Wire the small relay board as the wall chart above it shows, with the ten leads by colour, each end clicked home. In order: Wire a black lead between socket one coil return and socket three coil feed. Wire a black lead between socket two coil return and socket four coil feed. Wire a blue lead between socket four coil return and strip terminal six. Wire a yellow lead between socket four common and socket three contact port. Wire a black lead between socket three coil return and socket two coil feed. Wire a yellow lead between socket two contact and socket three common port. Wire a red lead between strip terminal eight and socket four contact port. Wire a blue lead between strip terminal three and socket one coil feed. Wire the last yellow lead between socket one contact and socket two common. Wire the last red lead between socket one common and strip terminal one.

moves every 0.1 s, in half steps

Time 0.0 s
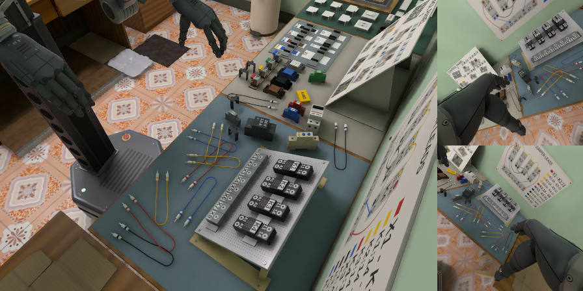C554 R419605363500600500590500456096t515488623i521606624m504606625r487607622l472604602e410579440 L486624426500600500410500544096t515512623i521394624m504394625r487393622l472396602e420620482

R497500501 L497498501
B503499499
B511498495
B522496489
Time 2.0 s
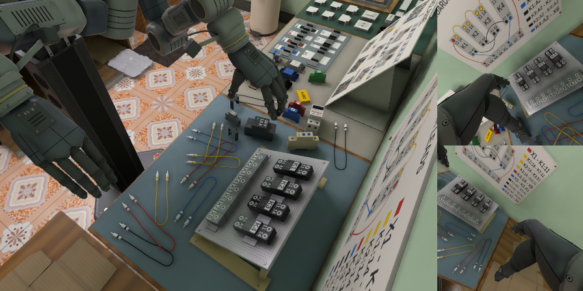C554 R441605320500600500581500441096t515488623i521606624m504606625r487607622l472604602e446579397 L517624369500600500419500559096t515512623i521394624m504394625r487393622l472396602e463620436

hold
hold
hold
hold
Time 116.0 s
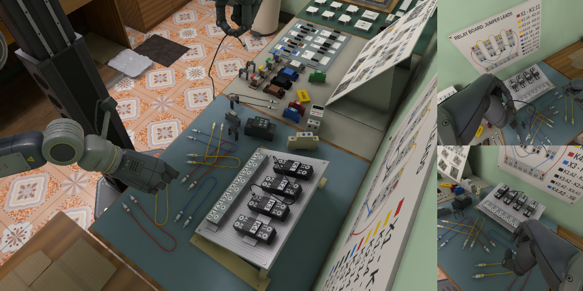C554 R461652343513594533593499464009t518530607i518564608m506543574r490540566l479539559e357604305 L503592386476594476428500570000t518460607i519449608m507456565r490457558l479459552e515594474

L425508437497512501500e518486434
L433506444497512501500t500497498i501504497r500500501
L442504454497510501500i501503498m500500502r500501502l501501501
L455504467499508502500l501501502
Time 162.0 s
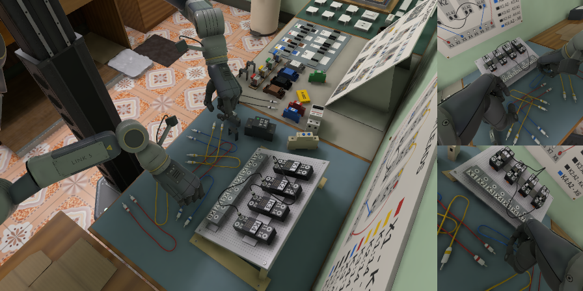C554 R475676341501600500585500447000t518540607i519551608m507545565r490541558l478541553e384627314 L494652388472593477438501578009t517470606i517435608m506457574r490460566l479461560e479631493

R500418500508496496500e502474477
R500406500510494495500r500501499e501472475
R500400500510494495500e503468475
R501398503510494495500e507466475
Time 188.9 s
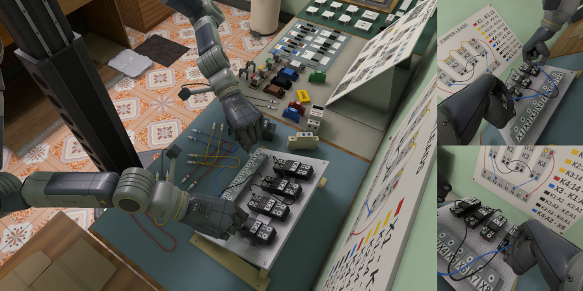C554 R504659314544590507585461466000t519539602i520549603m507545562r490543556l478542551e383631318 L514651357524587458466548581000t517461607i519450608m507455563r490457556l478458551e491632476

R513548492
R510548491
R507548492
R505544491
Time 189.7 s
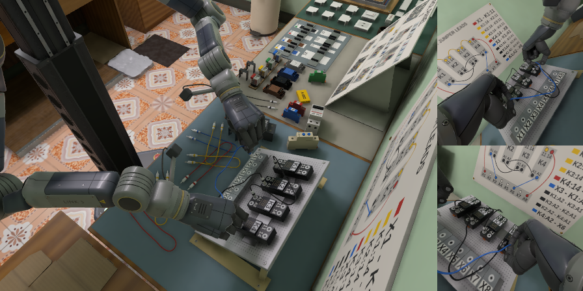C554 R504658314543590507586462466000t519539603i520549604m507545562r490543556l478542551e382631318 L515652356524588458466548581000t517461607i519450608m507455563r490457556l478458551e491632476

R503512499
hold
Rt501517492i503485491
hold
hold
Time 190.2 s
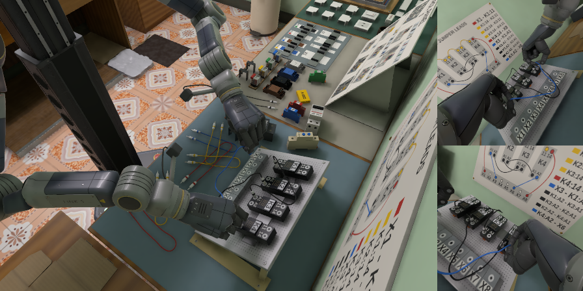C554 R504658314542590507586463465000t519539604i520549605m507545562r490543556l478542551e382631318 L515652356524588458466548581000t517461607i519450608m507455563r490457556l478458551e491632476

R500504500
R497494501
R497494503t501511494i502492494m500499503r500499502l500499501
Rt500500499i500504499m499498507r500498507l501499503
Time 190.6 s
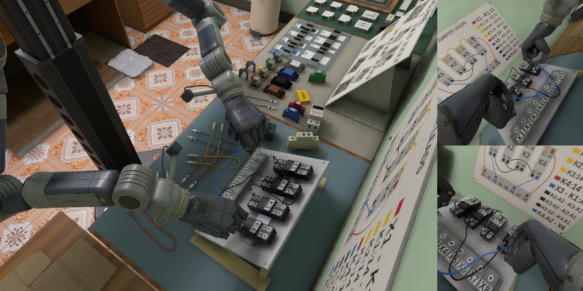C554 R504657314541591507586463465000t518540606i520549607m507545563r490543556l478542551e382631318 L516652355524588459466548581000t517461607i519450608m507455563r490457556l478458551e491632476

Rt499492502i498513501m499499509r500498506l501497506
Rt500490502i498515501m500500506l501498507
Rt500489501i498514501r500500502
Rt500495500i499505501m500500502r500500502
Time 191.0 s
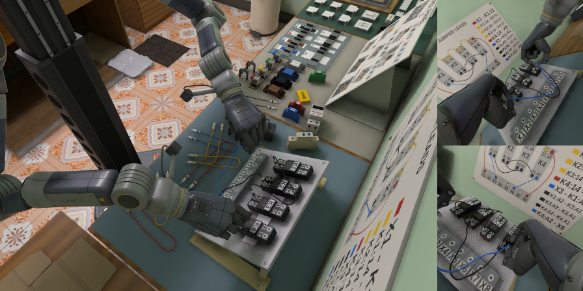C554 R504657314542591507586463465008t518531607i518564607m507544571r490541562l479539558e382631318 L515652356524588458466548581000t517461607i519450608m507455563r490457556l478458551e491632476

Rt500499499i500500501m500500503r500500502l500500502
R496496499i500499500r500500502l500500501 L496498501
R488486487m500500502r500500502 L482484496499498504500
R475474476 L466470488497494508500
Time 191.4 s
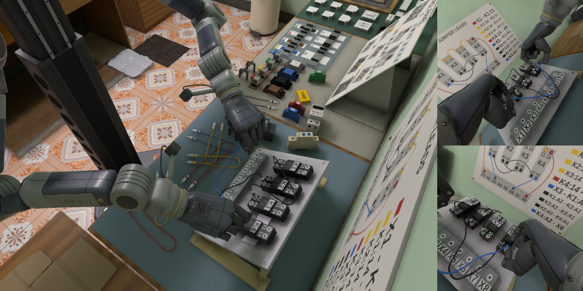C554 R503656313541591507586463466010t518530606i518565608m507544574r490541565l478539560e381630317 L514651355523588458465548580000t517461607i519450608m507455563r490457556l478458551e490633475

R456466474502494501500 L449466477496492511500e491518461
R444464473501486503500 L436468464495490513500e490522445
R429476461502480505500e440448466 L435484451495490515500
R420494452504474506500e438464484 L442508443495490515500
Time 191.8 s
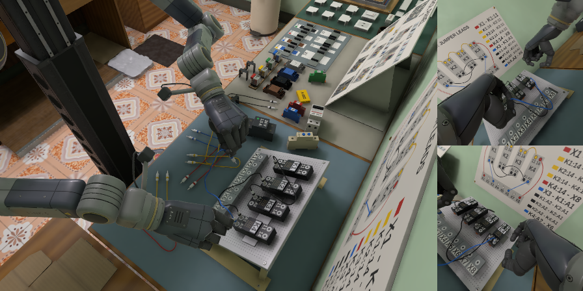C554 R491650306539592511590465473010t518530606i518565608m506544574r490541566l478539560e370622311 L502645347517588457455546576000t517461607i519450608m507455563r490457556l478458551e487638464

R425516443505474504500 L464538447495490515500
R436530443503476503500 L488556457495490513500
R452528457502480501500 L504554472496492511500
R469520474502486501500 L511544483
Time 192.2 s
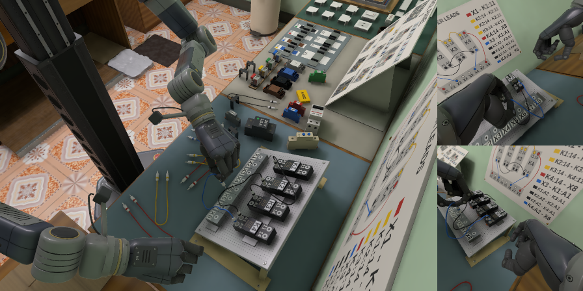C554 R477655295534592520594468488010t518530606i518565608m506544574r490541566l478539560e363621312 L497655337512589455445543571000t517461607i519450608m507455563r490457556l478458551e482642456

R483510488 L512536491
L510528495497500501500
L505516498
hold
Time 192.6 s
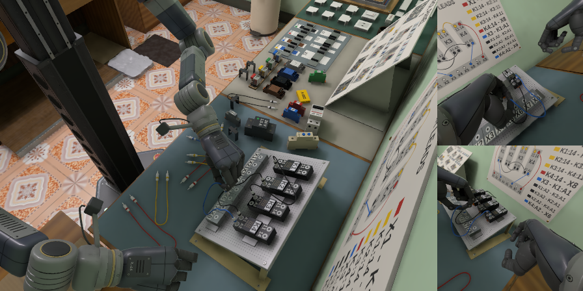C554 R475656293533592521594468490010t518530606i518565608m506544574r490541566l478539560e362622313 L499661335510588454444543571000t517461607i519450608m507455563r490457556l478458551e480643455

hold
hold
hold
hold
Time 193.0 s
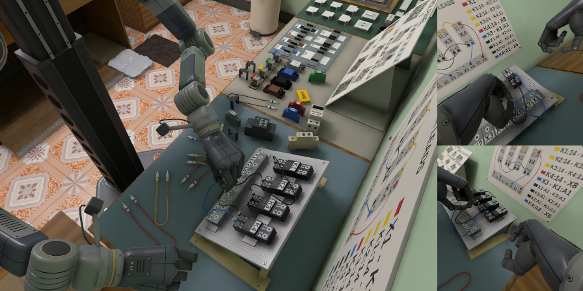C554 R475656293533592521594468490010t518530606i518565608m506544574r490541566l478539560e362622313 L499661335510588454444543571000t517461607i519450608m507455563r490457556l478458551e480643455

hold
L501500504495502502500
L502500505491506507500
hold
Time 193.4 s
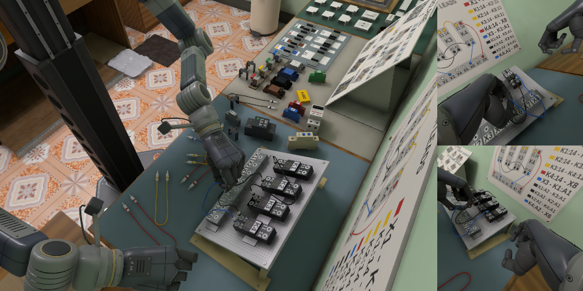C554 R475656293533592521594468490010t518530606i518565608m506544574r490541566l478539560e362622313 L499661335507587451444544570000t517461607i519450608m507455563r490457556l478458551e480643457

L501500503497502503500
L499500502
hold
hold
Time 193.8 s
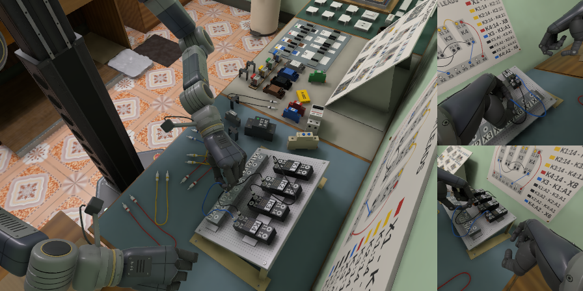C554 R475656293533592521594468490010t518530606i518565608m506544574r490541566l478539560e362622313 L500662335506586450444544570000t517461607i519450608m507455563r490457556l478458551e480643457

hold
hold
L502502501
L502506501
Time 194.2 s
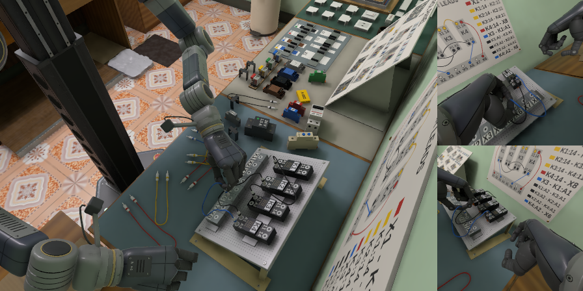C554 R475656293533592521594468490010t518530606i518565608m506544574r490541566l478539560e362622313 L500662335506586450444544570000t517461607i519450608m507455563r490457556l478458551e480643457

L502508501
L502508501
L504506501
Le506496500
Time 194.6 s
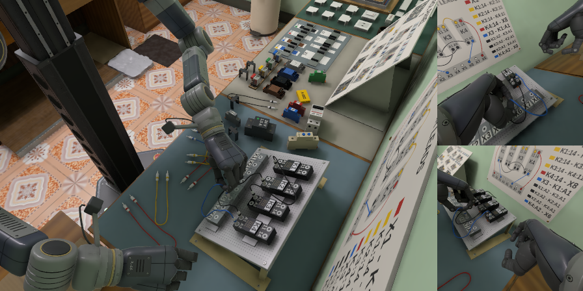C554 R475656293533592521594468490010t518530606i518565608m506544574r490541566l478539560e362622313 L500663335506586450444545570000t517461606i519450608m507455563r490457556l478458551e480643457

hold
hold
hold
L502508501t502488493i503511492
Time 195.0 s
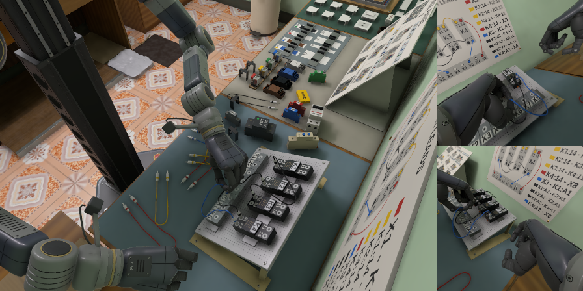C554 R475656293533592521594468490010t518530606i518565608m506544574r490541566l478539560e363622313 L500663335506586450444545570000t517461606i519450608m507455563r490457556l478458551e480643457

L504514499t503483490i504515489
L504516499t503483489i504516488
L506518500
L509522499t502483490
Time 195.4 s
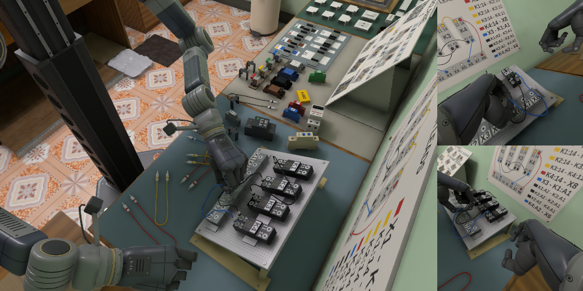C554 R475656293533592521594468490010t518530606i518565608m506544574r490541566l478539560e363622313 L501664335506586449444545570000t518461606i520451606m507455563r490457556l478458551e480643457

L509522499
L510526497
L510530497
L512534496
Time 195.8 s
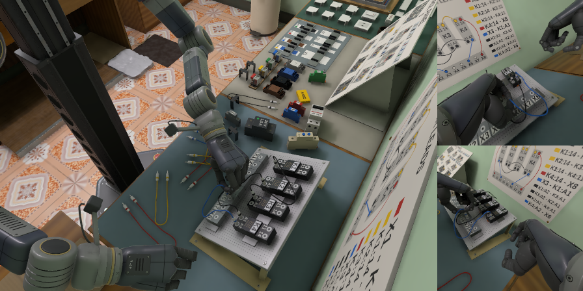C554 R475656293533592521594468490010t518530606i518565608m506544574r490541566l478539560e363622313 L501665334506585448445546570000t518461605i520451606m507455563r490457556l478458551e480643457

L514538497
L515542495504498499500i503515490
L514540497
L516544497
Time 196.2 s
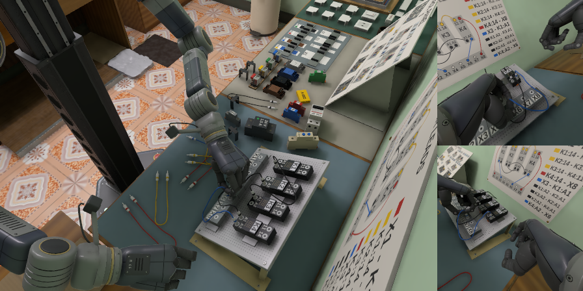C554 R474656294533592521594468490010t518530606i518565608m506544574r490541566l478539560e363622313 L502666334506585448445546570000t518460604i520450605m507455563r490457556l478458551e480643457

L517546495
R506504496 L518546496t502484493i503516492
L520544497
L519544494
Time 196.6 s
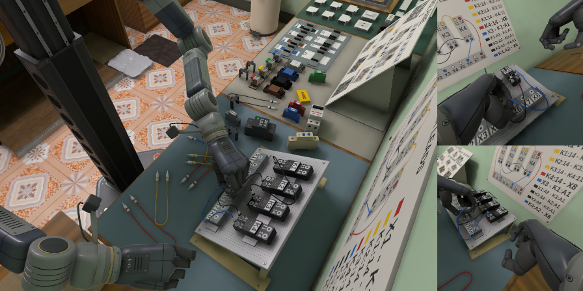C554 R474655294533592521594468490010t518530606i518565608m506544574r490541566l478539560e363622313 L502666334506585448445547570000t518461603i520450604m507455563r490457556l478458551e480643457

L515546493
L514546497
L513546498
L511540500
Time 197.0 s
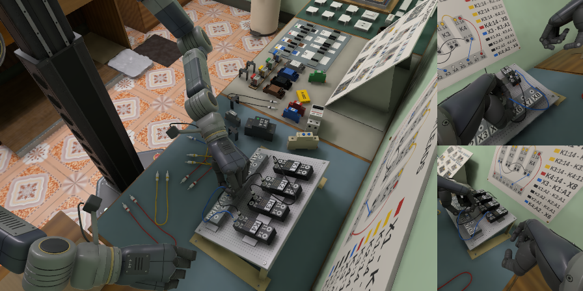C554 R474656294533592521594468490010t518530606i518565608m506544574r490541566l478539560e363622313 L502667334506585448445547569000t518460603i520450604m507455563r490457556l478458551e480643457

L509534499
L507526498
L504520499e501498496
L503514499e503498497
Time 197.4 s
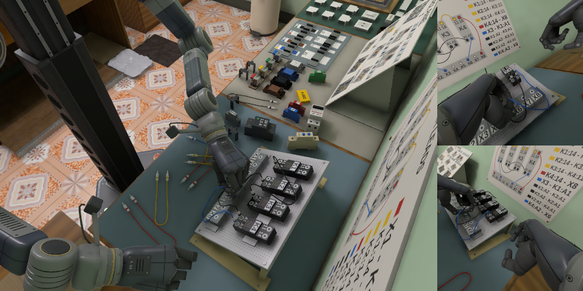C554 R475656293533592521594468490010t518530606i518565608m506544574r490541566l478539560e363622313 L502666334506586449445545570000t518460604i520451605m507455563r490457556l478458551e480643457

L501510498e501500498
L501510498e497500497
Lt502483491i503515490e496500499
L500512500
hold
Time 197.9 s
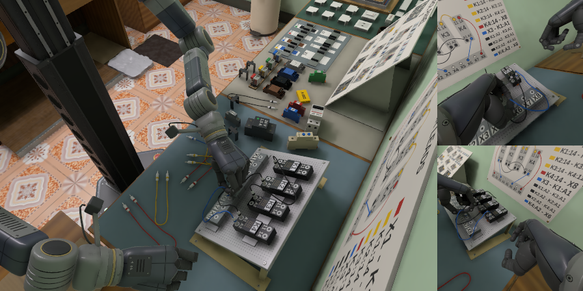C554 R475656293533592521594468490010t518530606i518565608m506544574r490541566l478539560e363622313 L502666334506586449445545570000t518461605i520451606m507455563r490457556l478458551e480643457

L500510500
L499502502
L498494506
Lt502489494i502509494m500500502r500501502l500501501
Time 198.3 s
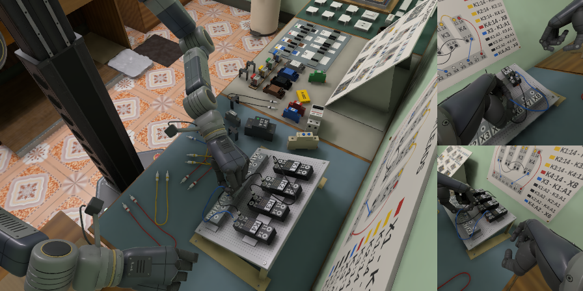C554 R475656293533592521594468490010t518530606i518565608m506544574r490541566l478539560e363622313 L501665334506586450444545570000t518460606i520451607m507455563r490457556l478458551e480643457

L499498504t501500499i500496498m500501506r500501504l501502505
Lt500508501i498487501m500503508r500503507l501503506
Lt500510501i498485501m500501508r500502508l501502507
Lt500512502i498487501
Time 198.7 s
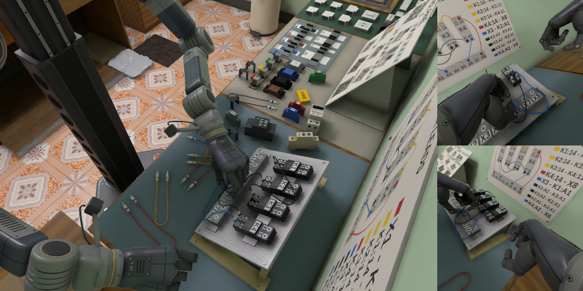C554 R475656293533592521594468490010t518530606i518565608m506544574r490541566l478539560e362622313 L501665334506586450444544570005t518468606i518438608m507457571r490460564l479461558e480643457

Lt500505500i499495500m500499503
Lt500501500i500500501m500500503l500500501
L501498504i500501501r500500501
L507490515i500501500
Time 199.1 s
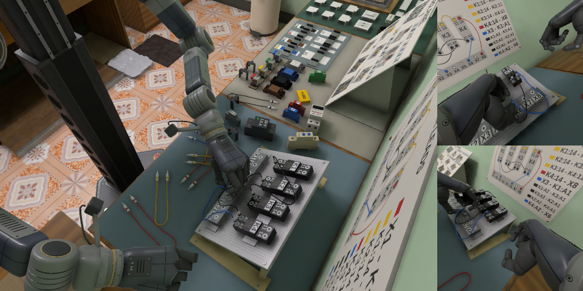C554 R475656293533592521594468490010t518530606i518565608m506544574r490541566l478539560e363622313 L502665335506586450444545570009t518470607i518435608m507457574r490460566l479461559e480643457

L516478527
L515466535
L509458539e518488532
L503444546e519484535
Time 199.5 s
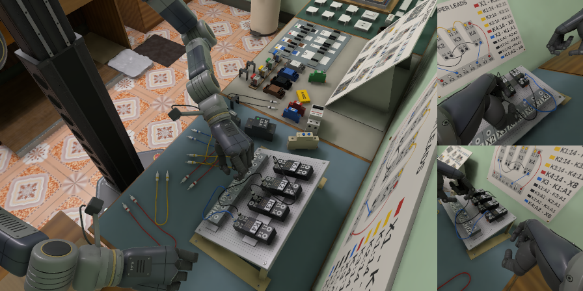C554 R475656293533592521594468490010t518530606i518565608m506544574r490541566l478539560e363622313 L504657342506586450444545570009t518470607i518436608m507457575r490460566l479461559e482641463

L496432552e519482537
L494430551e517482534
L494438545e518482528
L496454535e516484521
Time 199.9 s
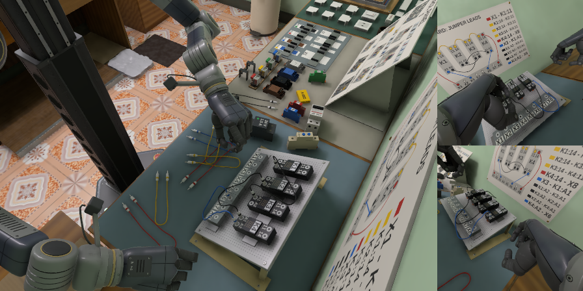C554 R475656293533592521594468490010t518530606i518565608m506544574r490541566l478539560e363622313 L503643352506586450444545570009t518470607i518436608m507457575r490460566l479461559e485638470

L497468525
L498484512
L499494504
hold
hold
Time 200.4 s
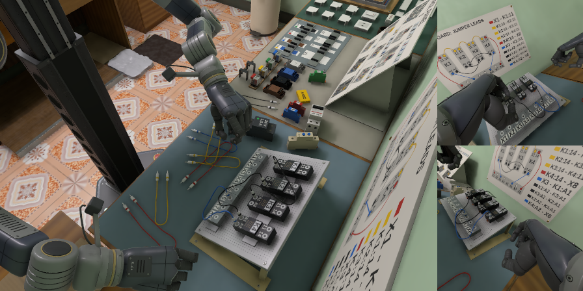C554 R475656293533592521594468490010t518530606i518565608m506544574r490541566l478539560e363622313 L503640354506586450444545570009t518470607i518436608m507457575r490460566l479461559e487636472

R494496523503502503500 L500510511506504496500t500499499i500502499m500500499
R487494548505506508500e478490501 L501522520513510492500t500494497i501506497m500500498r500500498l500500499
R482492574507510511500e468486501 L504530529520514490500t500498499i500503499m500500499r500500499l501500500
R476492591510512514500 L504534536526516488500t501493498i501507498m500500498r500499498l500499498
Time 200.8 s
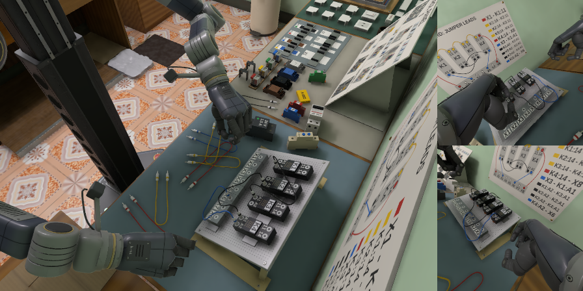C554 R473655302529593523595474485010t518530606i518565608m506544574r490541566l478539560e358620313 L504644358508590458451540577004t518467605i518440606m507457573r490460565l479461559e490633475

R473492599511514517500 L506532543528516487500t500502502i500498502m500500501r500500501l500500501
R474490601511516517500 L506528547528518487500l500500501
R474490601511516517500 L505528544530518487500i499496502
R475492599511514517500 L504534536528518487500
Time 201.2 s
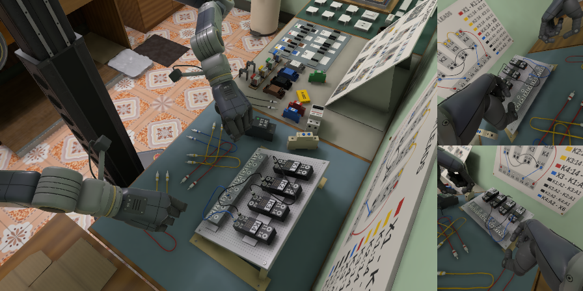C554 R467654324521594527595487473010t518530606i518565608m506544574r490541566l478539560e353620316 L505651368513596477465526590006t518468606i518438608m507457574r490460566l479461560e498623481

R476492589512512515500 L500544523528518487500e534460495
R480492578510512512500 L500550517528516487500
R483494558507508509500 L500550513528516487500
R488496538504506508500 L498548510523516489500
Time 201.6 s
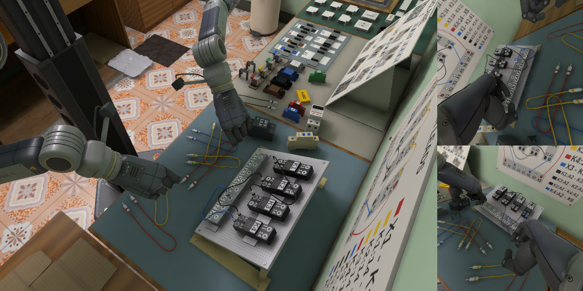C554 R462652340515593532593497465010t518530606i518565608m506544574r490541566l478539560e354624319 L506662373520598495479509597006t518468607i518438608m507457574r490460566l479461560e504616478

R493498521502502505500 L497536508518512492500
L498524506513508494500
R499500502
R500500500 L497502501
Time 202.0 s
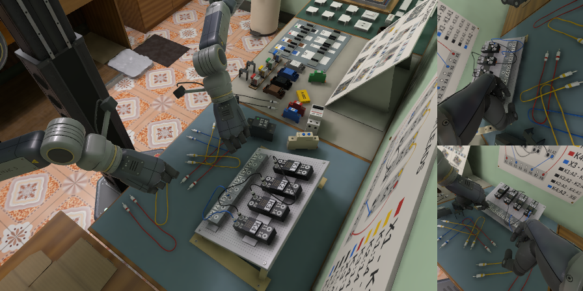C554 R461652343513593533593500464010t518530606i518565608m506544574r490541566l478539560e355625319 L506668374525597503486500599006t518468607i518438608m507457574r490460566l479461560e506614475

hold
hold
L498520499
L498540499
